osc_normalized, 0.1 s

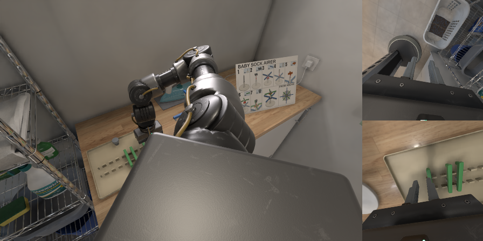R 329 -476 992, -1 1 -100, 66 75 0, 21. L 372 189 1024, 0 0 -100, 87 -50 0, 32. Head -74 46. Camera 73 -78 1625, 19 -67 -72, -96 -28 0

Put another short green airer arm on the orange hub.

[0.026, 0.019, -0.030, 0.000, 0.000, 0.000, 0.62, 0.000, 0.000, 0.000, 0.000, 0.000, 0.000, 0.42, 0.000, 0.000]
